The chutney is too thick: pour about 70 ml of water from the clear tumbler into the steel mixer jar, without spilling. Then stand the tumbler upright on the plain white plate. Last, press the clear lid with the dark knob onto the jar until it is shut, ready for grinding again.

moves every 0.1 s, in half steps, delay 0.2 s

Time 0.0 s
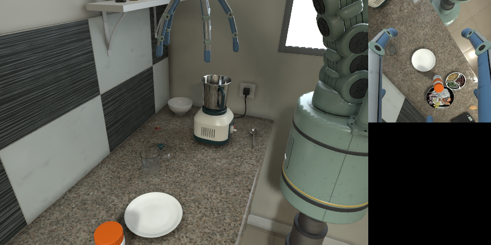C529 R511539416500600500460500408182t500400692i595469692m559581692r441581692l405469692e561465423

hold
R496506504t500506500i494502500m497495500r503495500l506502500
R492516512t500512500i489504500m493491500r507491500l511504500
R482536525t500511500i489503500m493491500r507491500l511503500
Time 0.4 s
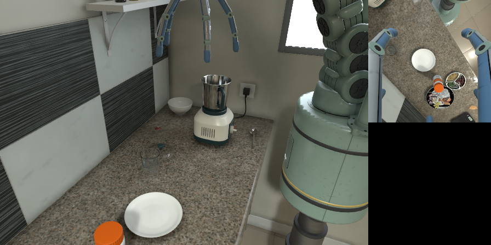C529 R511539416500600500460500408182t500400692i595469692m559581692r441581692l405469692e561465423

R472556536500498500500t500508500i490503500m494491500r506491500l510503500
R465572547500494500500t500505500i490503500m494491500r506491500l510503500
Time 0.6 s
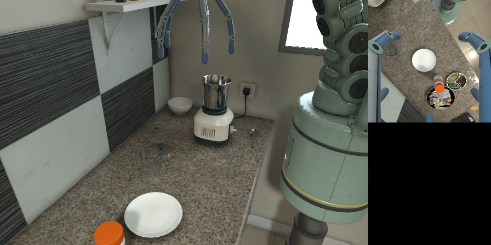C529 R510541418500600500460500408168t500410692i586472692m553573692r447573692l414472692e561466423

R458580554501492501500t500505500i490503500m494491500r506491500l510503500
R460586558501492501500t500506500i490503500m494491500r506491500l510503500
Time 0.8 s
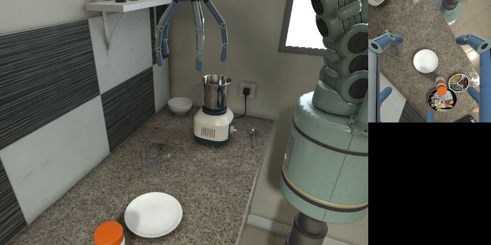C529 R507548422501600500461500408156t500414692i580474692m549568692r451568692l420474692e558468425

R457586558500490503500t500508500i490503500m494491500r506491500l510503500
R457584558500488503500t500508500i490503500m494491500r506491500l511503500
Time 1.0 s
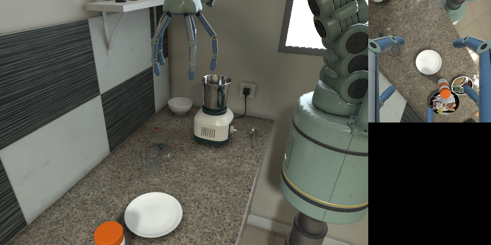C529 R502557428501600500464500407144t500418692i573476692m545562692r455562692l427476692e554471428

R457584558500486503500t500509500i491503500m498497500r502497500l509503500
R457588555500486503500t500509500i496501500m497497500r503497500l504501500
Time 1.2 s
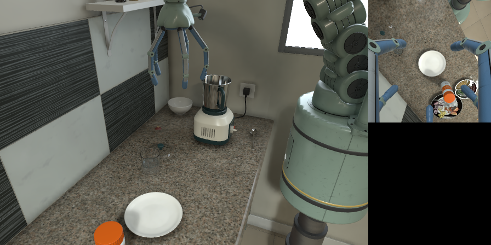C529 R498566434501600500468500405131t500424692i566478692m541556692r459556692l434478692e549476432

R455586557502486504500t500509500i497501500m498497500r502497500l502501500
R458588557500484503500t500501500i493502500m496494500r504494500l507502500
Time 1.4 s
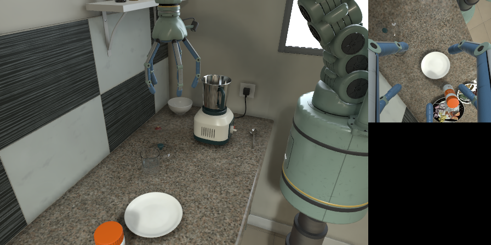C529 R493575440501600499473500404123t500429692i561480692m539554692r461554692l440480692e544481436

R457586555500484503500t500511500i477507498m486481498r514481498l523507498
R457588555502484504500t500502500i501500500m500500499r500500499l499500500
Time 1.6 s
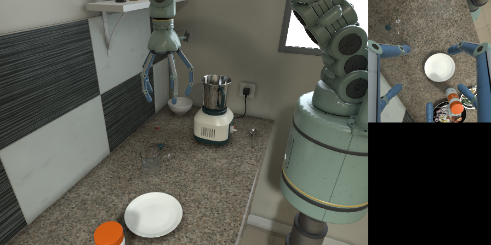C529 R489584446501600500478500402115t500435692i560481692m537551692r463551692l440481692e538488440

R461590554502484504500t500501499m504506500r496506500
R464594551500484503500
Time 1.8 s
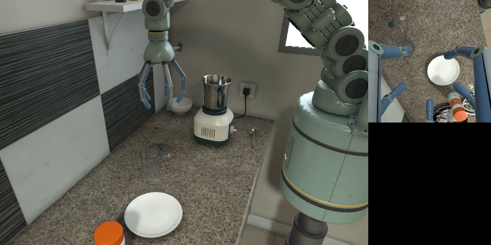C529 R484593452501600499484499401094t500440692i546485691m529540691r471540691l454485691e533495444

R462594549502484504500
R462596547502486504500
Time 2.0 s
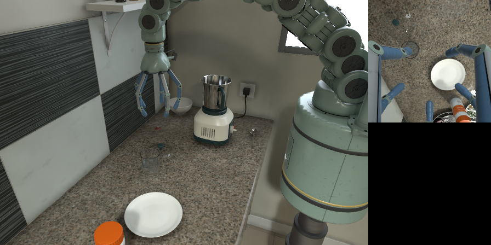C529 R481603457501600499489499401109t500438691i557481692m535549691r465549691l443481692e528503448

R466598542502488504500
R469600539502490504500
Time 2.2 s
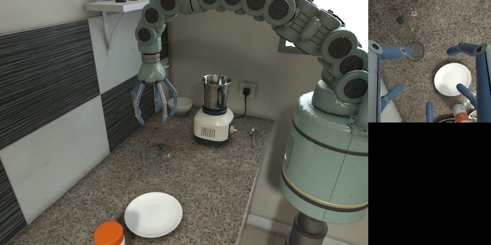C529 R477612463501600499495499400112t500438691i559481692m536550691r464550691l441481692e524511451

R474606536502490504500
R477602528502492504500
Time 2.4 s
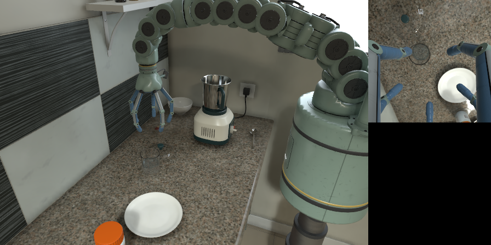C529 R473623467501600499499499400112t500438691i559481692m536550691r464550691l441481692e520521454

R485596519
R489578512502498504500
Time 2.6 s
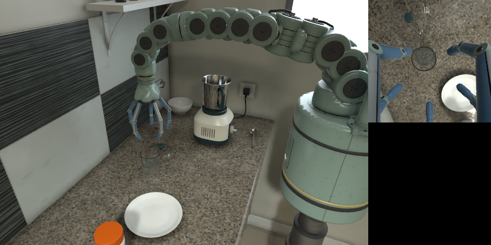C529 R471634471501600499503499400112t500438691i559481692m536550691r464550691l441481692e517532457

R496554504
R497528500
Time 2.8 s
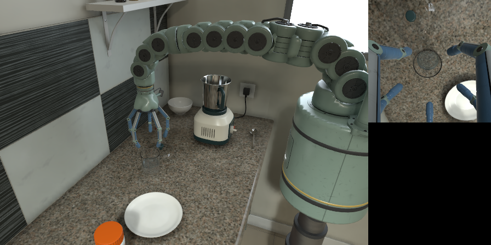C529 R469643473501600500504500400112t500438691i559481692m536550691r464550691l441481692e515541459

hold
hold
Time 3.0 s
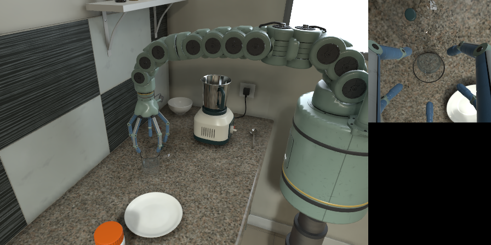C529 R469648473500600500504500400112t500438691i559481692m536550691r464550691l441481692e514547459

R500500500500500500500
hold
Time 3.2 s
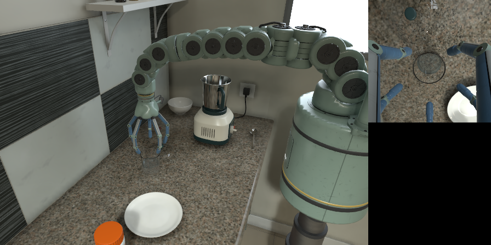C529 R469649473500600500504500400112t500438691i559481692m536550691r464550691l441481692e514547459

hold
R500506500t500505501i497501500m498497500r502497500l503501500
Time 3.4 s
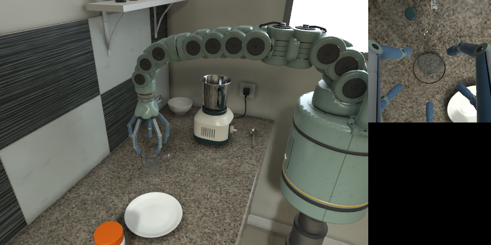C529 R469649473500600500504500400112t500438691i559481692m536550691r464550691l441481692e514547459

R500516500t500506501i496501500m497496500r503496500l504501500
R500532500t500506500i496501500m497496500r503496500l504501500
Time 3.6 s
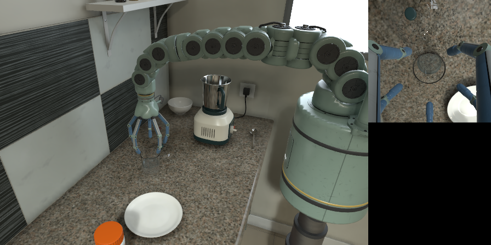C529 R469649473499600500504500400112t500438691i559481692m536550691r464550691l441481692e514547459

R499546501t500504500i495501500m497496500r503496500l505501500
R499560501t500504500i496501500m497496500r503496500l504501500
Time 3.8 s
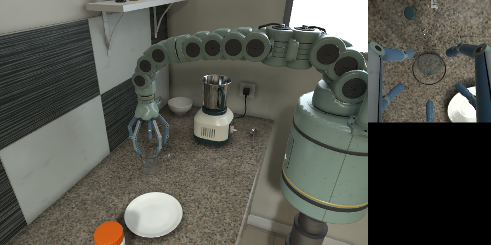C529 R469651473500600500504500400103t500443692i556482692m534547691r466547691l444482692e514549459

R497564503t500505500i495501500m497496500r503496500l505501500
R501564501t500505500i495502500m497496500r503496500l505502500
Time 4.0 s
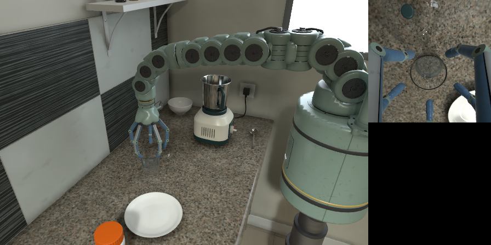C529 R469657473500600500504500400098t500445692i553483692m533545691r467545691l447483692e514553459

R499552501t500505500i495502500m497496500r503496500l505502500
R499536501t500505500i495502500m497496500r503496500l505502500
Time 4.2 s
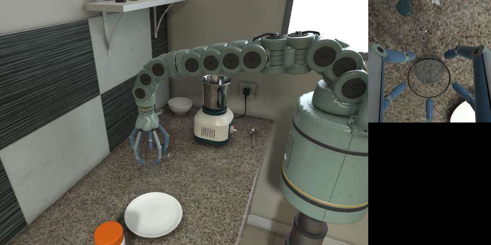C529 R469664473501600500504500400092t500449692i551484692m531542691r469542691l449484692e513560460

R500524500t500505500i495502500m497496500r503496500l505502500
R500510500t500505500i495502500m497496500r503496500l505502500
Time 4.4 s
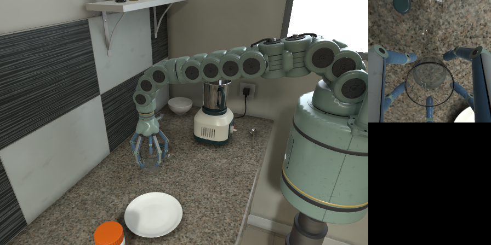C529 R469669473500600500504500400085t500452692i547485692m529540691r471540691l453485692e514566460

Rt500505500i495502500m497496500r503496500l505502500
Rt500505500i495502500m497496500r503496500l505502500
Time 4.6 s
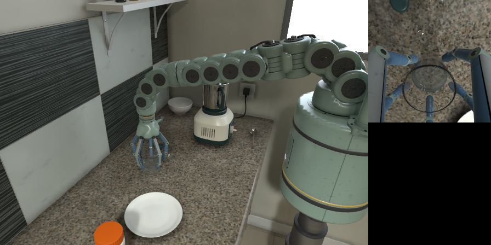C529 R469670473500600500504500400079t500455692i544486692m527537691r473537691l456486692e514569460

Rt500501500i495502500m497496500r503496500l505502500
Ri499500500m500499500r500499500l501500500
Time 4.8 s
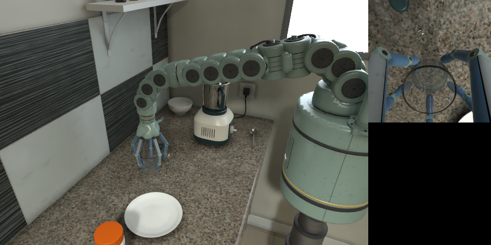C529 R469671473500600500504500400075t500457692i542486692m526535691r474535691l458486692e514569460

Rt500510498i488504498m493491498r507491498l511504498
R500500500t500519496i477507494m487481495r514481495l523507494
Rt500525493i468510490m481474491r519474491l532510490
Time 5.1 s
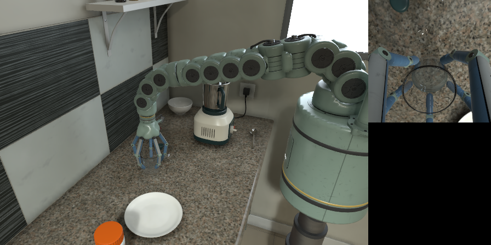C529 R469671473499600500504500400072t500457692i540487692m525534692r475534692l460487692e514569460

hold
hold
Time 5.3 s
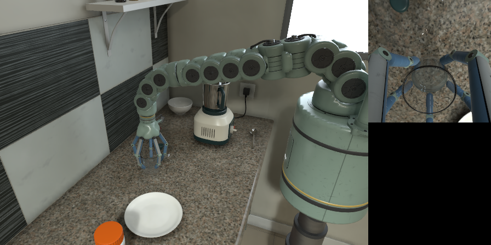C529 R469671473500600500504500400069t500459692i539487692m524533691r476533692l461487692e514569460

R500486500t500523494
R500468500
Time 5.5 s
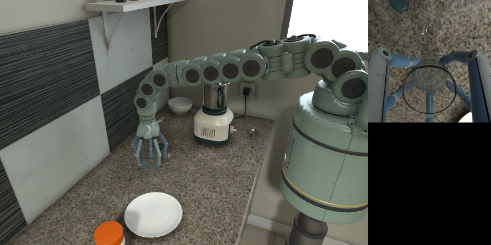C529 R469671473500600500504500400068t500459691i538488691m523532691r476533691l462487691e514569460

R500438503
R506412505501500501500
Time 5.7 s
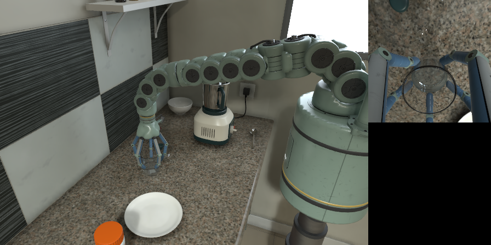C529 R469670473500600500504500400068t500459691i538488692m523532691r476533691l462487691e514568460

R515398514500506500500
R523394525499510499500e516400509
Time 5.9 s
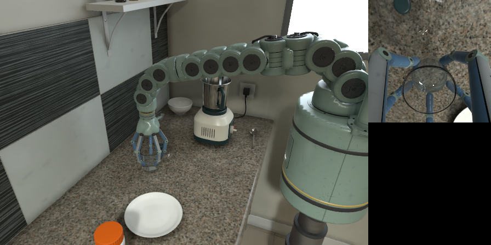C529 R469665473499600500504500400068t500459691i538488692m523532691r476533691l462487691e514562460

R534398537500516497500
R543404542500522497500
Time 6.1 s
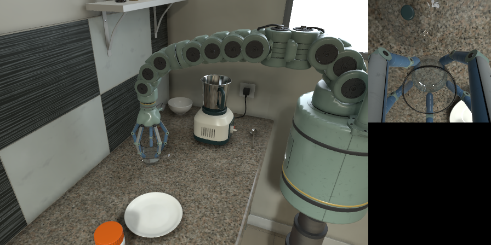C529 R470654474498600501503501400068t500459691i538488691m523532691r476533691l462488691e515549461

R550408549500526497500
R553414552500530497500
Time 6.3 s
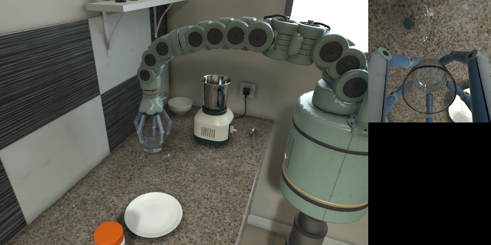C529 R474644478498600500497500400068t500459691i538488691m523532691r476533691l462488691e517539462

R553412552500534497500
R554412553500536497500
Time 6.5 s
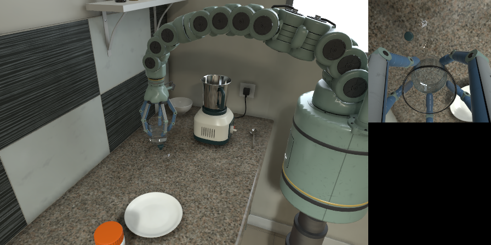C529 R478637482498600500491500400068t500459691i538488691m523532691r476533691l462488691e522529465

R553414555500538497500
R551414553500538497500
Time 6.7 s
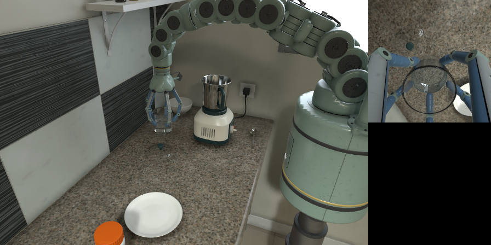C529 R483628487498600501480500402068t500459691i538488691m523532691r476533691l462488691e527521469

R553416555500540497500
R551416556500540500500i470509491l530509491
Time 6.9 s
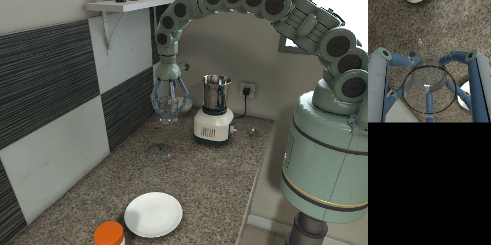C529 R490617493499600501464500407068t500459691i538488691m523532691r476533691l462488691e532513472

R554420559503538500500i470509491r517474491l530509491
R553422560510536501500i469509491m483475491r517474491l531509491
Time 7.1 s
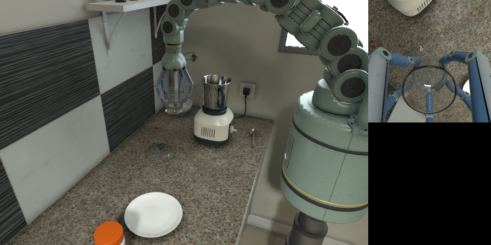C529 R494610497499600501454500411068t500459691i538488691m523532691r476533691l462488691e538506475

R553432563517534505500i469508491m483475491r517474491l531509491
R550440563523530508500i469508491m483475491r517474491l531509491
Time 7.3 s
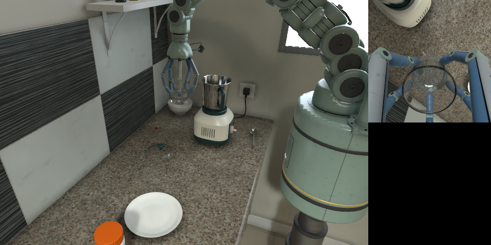C529 R501600504498600502440500420068t500459691i538488692m523532691r476533691l462487691e543501478

R550452561527524509500i469508491m483475491r517474491l531508491
R547460561530520512500i469508491m483475491r517474491l531508491
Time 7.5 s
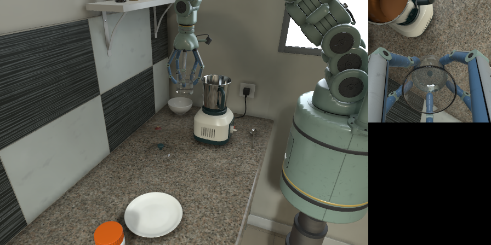C529 R505595509498600506432503426068t500459691i538488692m523532691r476533691l462488691e550494479

R547470563530516512500i469508491m483475491r517474491l531508491
R546476568533514512500i469508491m483475491r517474491l531508491
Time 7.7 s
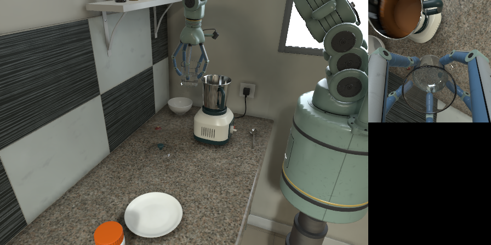C529 R512588518494598518424507436068t500459691i538488692m523532691r476533691l462487691e556489478

R546488571533510512500i469508491m483475491r517474491l531508491
R548494575533508512500i469508491m483475491r517474491l531508491
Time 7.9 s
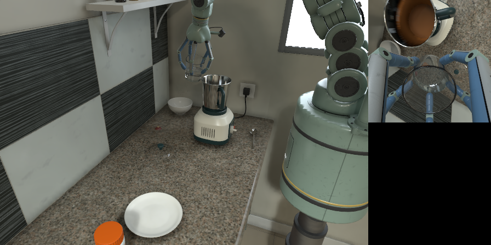C529 R516585526491595530420511442068t500459691i538488692m523532691r476533691l462488691e562485477

R551500583534504510500i469508491m483475491r517474491l531508491
R550500587533502509500t500525493i468510490m481474490r519474490l532510490
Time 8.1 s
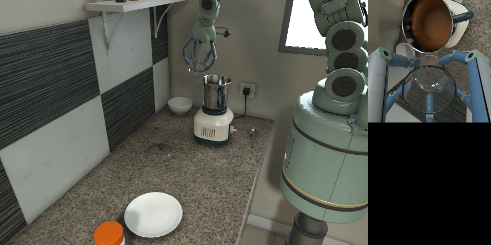C529 R521583534488590542417514446068t500459691i538488692m523532691r476533691l462488691e566484474

R552512582524500506500
R552522570517500502500
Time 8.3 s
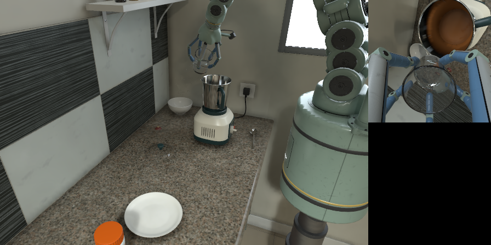C529 R526583543485583553415517450068t500459691i538488692m523532691r476533691l462488691e567485473

R540522548510500501500
R524516527
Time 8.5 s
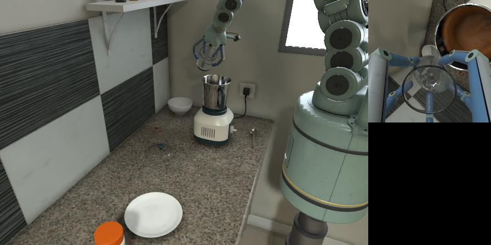C529 R531584552483578561415519451068t500459691i538488691m523532691r476533691l462488691e567487473

R510506510
hold
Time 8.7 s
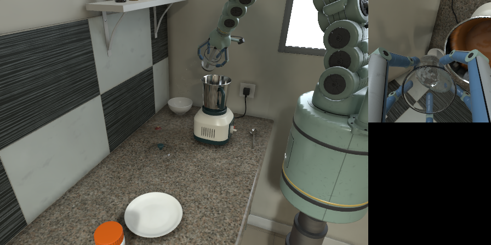C529 R536587559483575564415521452068t500459691i538488691m523532691r476532691l462488691e567491475

hold
hold
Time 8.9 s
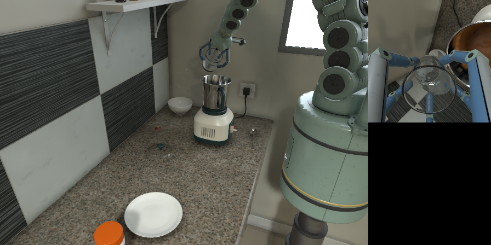C529 R538588560482575564415521452068t500459691i538488691m523532691r476532691l462488691e568492476

hold
hold
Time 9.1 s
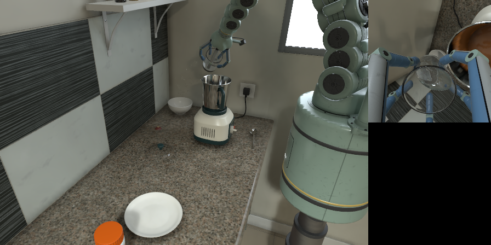C529 R538588560483575564415521452068t500459691i538488691m523532691r476532691l462488691e568492476

hold
hold
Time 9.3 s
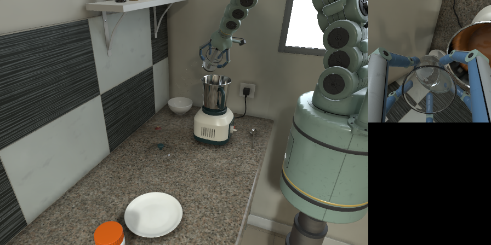C529 R538588560483575564415521452068t500459691i538488691m523532691r476532691l462488691e567492476

hold
hold
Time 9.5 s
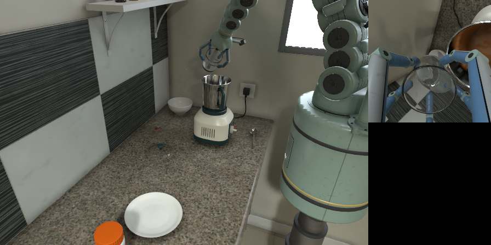C529 R538588560483575564415521452068t500459691i538488691m523532691r476532691l462488691e567492476

hold
hold
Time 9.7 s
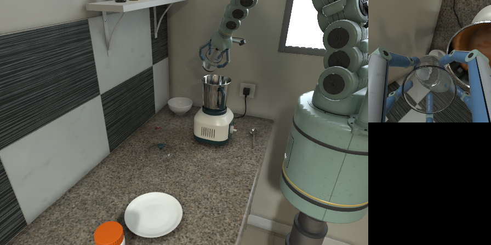C529 R538588560483575564415521452068t500459691i538488691m523532691r476532691l462488691e567492476

hold
hold
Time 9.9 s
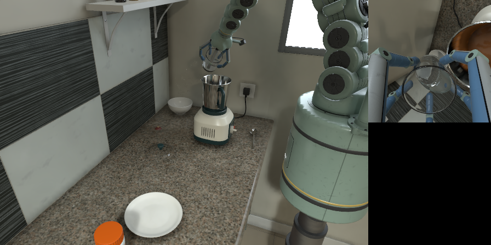C529 R538588560483575564415521452068t500459691i538488691m523532691r476532691l462488691e567492476

hold
hold
